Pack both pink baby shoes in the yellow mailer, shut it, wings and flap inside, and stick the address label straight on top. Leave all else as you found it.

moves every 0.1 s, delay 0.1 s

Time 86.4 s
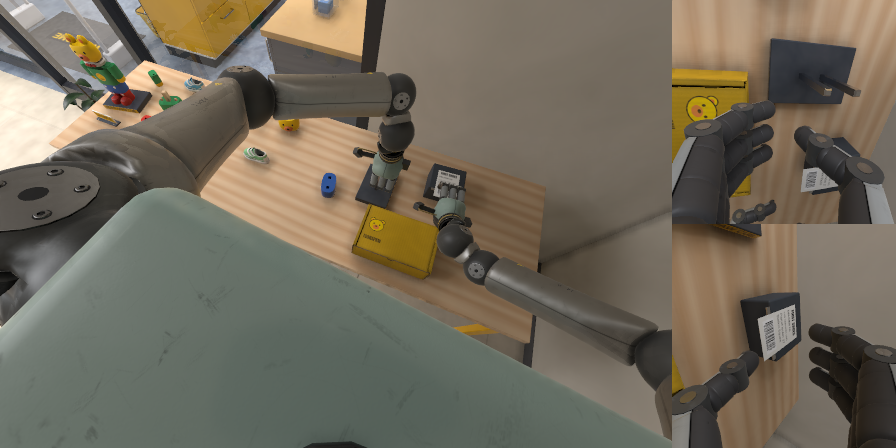C566 R583672357525553581518415550045t500468645i523531647m500531647r477531646e616600247 L537663369508598519536480591019t500519645i523483647m500483646r477483646e459579350

R515523514
L499499498
hold
hold
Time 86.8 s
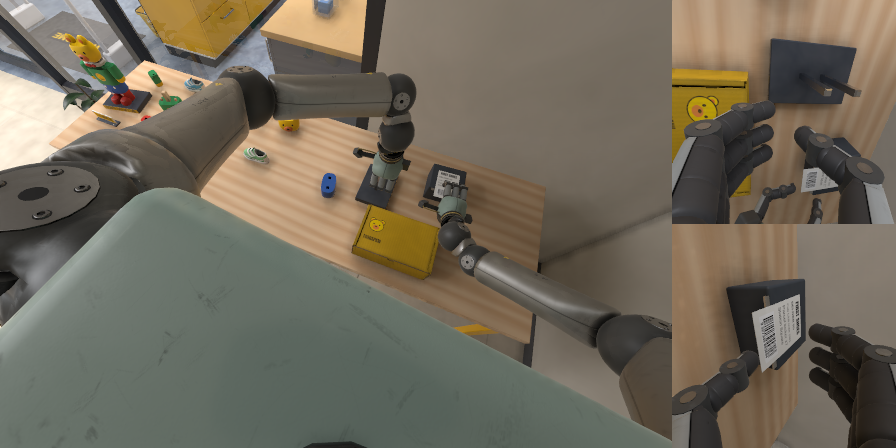C566 R591682364528550582516414548045t500468645i523531647m500531647r477531646e610604251 L537663368508598518536480591019t500519645i523483647m500483646r477483646e460579349

hold
hold
R498499499
L499499498
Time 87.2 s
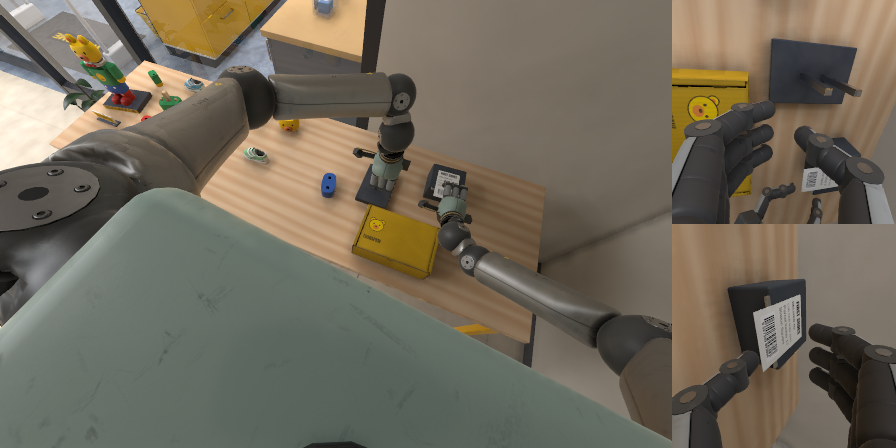C566 R591682364528550582516414548045t500468645i523531647m500531647r477531646e610604251 L537663368508598518536480591019t500519645i523483647m500483646r477483646e460579350

R498499498
hold
hold
hold
R502507502t500503500i500497500m500497500r500497500
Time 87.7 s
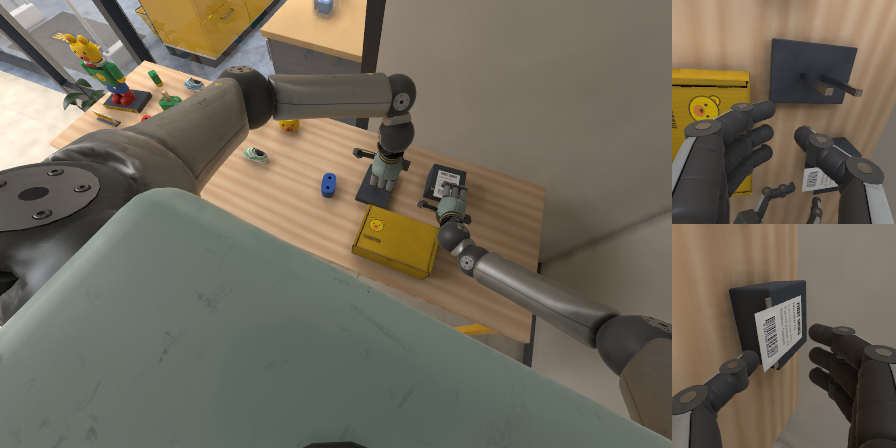C566 R590682364528550582516414548045t500468645i523531647m500531647r477531646e610604251 L537663368508598518536480591019t500519645i523483647m500483646r477483646e459580350

R503514505t500505500i500495500m500495500r500495500
R503518506m500495500
R503518506t500505500i500495500m500495500r500495500
R503514506t500505500i500495500m500495500r500495500
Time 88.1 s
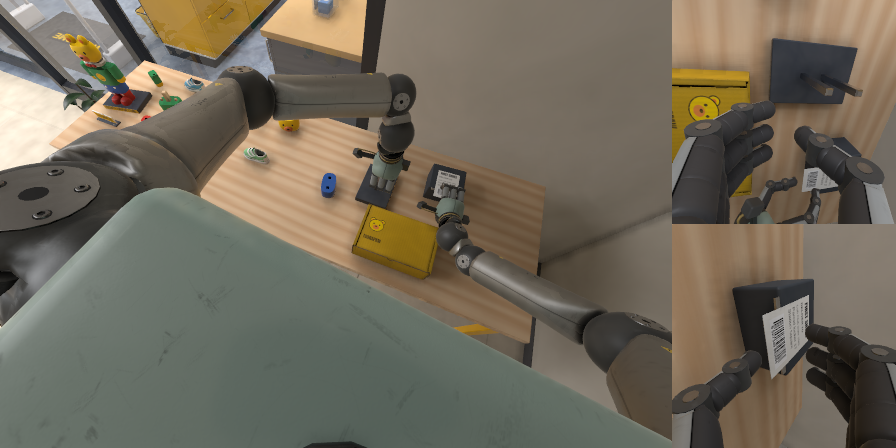C566 R591688366528550582516414548038t500471645i523527647m500527647r477527646e606606253 L536663368508598518536480591019t500519645i523483647m500483646r477483646e459580350

R502507506t500505500i500495500m500495500
R501502504t500505500i500495500m500495500r500495500
R500500502t500505500i500495500m500495500r500496500
R501499501t500505500i500495500m500495500r500496500
